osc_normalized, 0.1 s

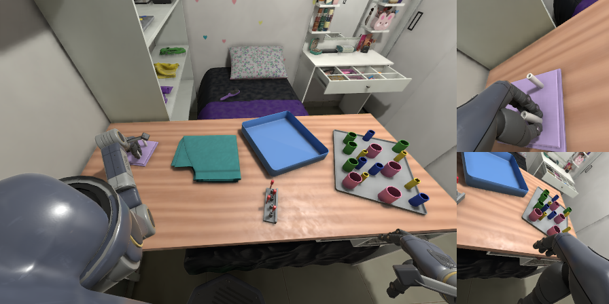R 328 -274 185, 0 0 -100, 100 0 0, 96, tips 15 -12 123, 21 106 124, 4 106 125, -13 107 122, -28 104 102. L 423 639 30, 0 0 -100, -73 -69 0, 2, tips 15 -36 124, 24 -54 126, 6 -50 124, -10 -42 56, -22 -42 51. Base. Head 24 49. Camera 104 33 665, 60 27 -75, 41 -91 0

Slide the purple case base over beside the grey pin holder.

[-0.001, -0.002, 0.000, 0.000, 0.000, 0.000, -1.00, 0.000, 0.000, 0.000, 0.000, 0.000, 0.000, 0.000, 0.000, 0.000, 0.000, 0.000, 0.000, 0.000, 0.000, 0.000, -0.051, -0.046, 0.000, 0.001, 0.005, 0.010, 1.00, 0.000, 0.000, 0.000, 0.000, 0.000, 0.000, 0.000, 0.000, 0.000, 0.000, 0.000, 0.000, 0.000, 0.000, 0.000, 0.000, 0.000, 0.000, 0.000, 0.000]
